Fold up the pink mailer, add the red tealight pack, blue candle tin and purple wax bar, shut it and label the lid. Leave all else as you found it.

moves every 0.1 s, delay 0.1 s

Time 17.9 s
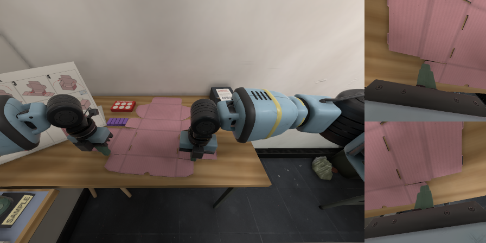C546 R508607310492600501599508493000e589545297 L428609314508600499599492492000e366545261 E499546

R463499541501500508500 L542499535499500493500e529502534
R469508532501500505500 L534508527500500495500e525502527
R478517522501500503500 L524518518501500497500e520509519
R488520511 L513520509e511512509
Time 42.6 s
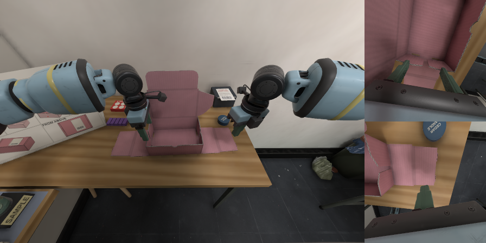C546 R553595328495600503597505524000e617534280 L464597331505600500504500400078e397538289 E499546

R525535522498516496500
R510539512
R502533505
R500523502501500500500
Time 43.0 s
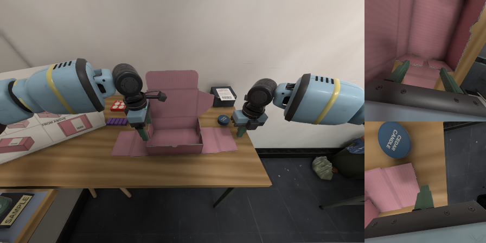C546 R563610335499600500600501504000e616540282 L464597331505600500504500400078e397538289 E499546

R499512501
hold
R499503500
hold
hold
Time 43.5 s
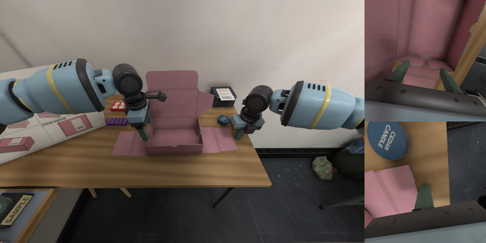C546 R563614336499600501600501504000e616542282 L464597331505600500504500400078e397538289 E499546

R494502500e496497503
R489501499
R488501499
R493500500500499501500
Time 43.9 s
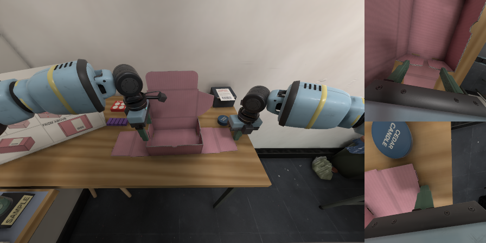C546 R560614336500600501600500504000e614542283 L464598331505600500504500400078e397539289 E499546

R495499501500499506500
R495497500499499513500
R495495500499500521500
R495495500498500526500
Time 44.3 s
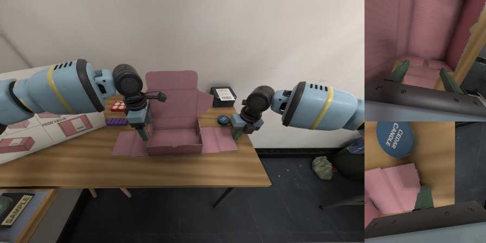C546 R559613336487599500599513504000e616543281 L464598331505600500504500400078e397539289 E499546

R494494500498499528500
R493494500499499528500
R492493501500500524500e512511485
R491491501500500518500
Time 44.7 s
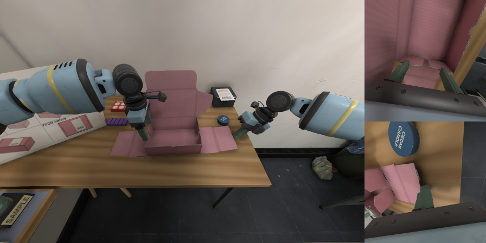C546 R558611335450587499586550504000e625550273 L464597331505600500504500400078e397539289 E499546

R490489500499500513500
R488489500499500509500
R486489500500499506500
R485490499500499504500
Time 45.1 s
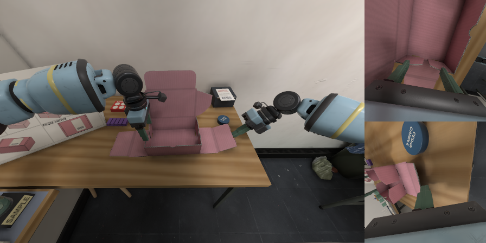C546 R556607336436577498577564503000e627553270 L464598331505600500504500400078e397539289 E499546

R489494500
R494497500
hold
hold
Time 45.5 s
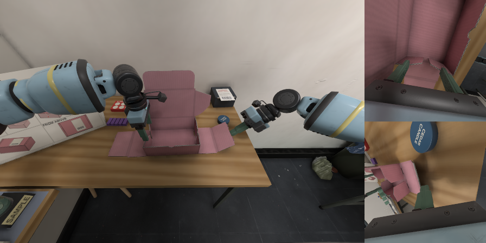C546 R553604335435576498576565504000e626552271 L464598331505600500504500400078e397539289 E499546

R493496500500499493500
R489491500501499485500
R485488500501500482500
R483489500501500480500
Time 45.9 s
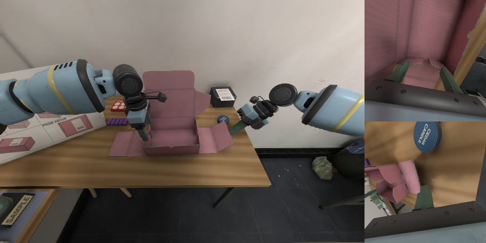C546 R551601335446584499584554504000e625549273 L464598331505600500504500400078e397539289 E499546

R482491499501499479500e477475522
R481493499501499479500
R481495499501500479500
R485497499501500481500
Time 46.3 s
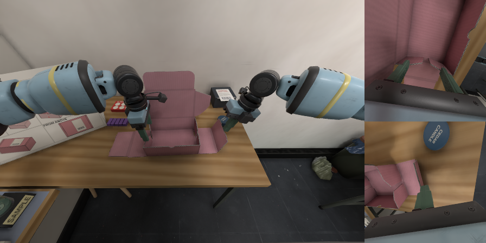C546 R544597335474597500596526505000e616540282 L464598331505600500504500400078e397539290 E499546

R501500500500499494500 L498510499
R520503501499499508500 L495510499
R533510502499500514500 L494510499
R535518503499500515500 L494510499
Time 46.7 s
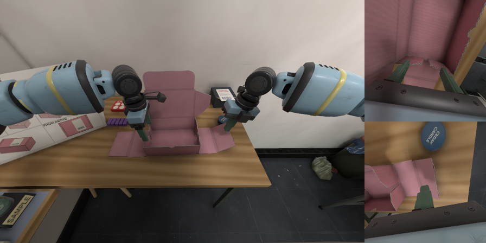C546 R547597335476597500597524505000e613538283 L463598331506600500504500400078e396539289 E499546

R528533503499500513500e522521480 L495510499
R520543503500500511500e513522487
R511529502500500506500
R504509501500500502500
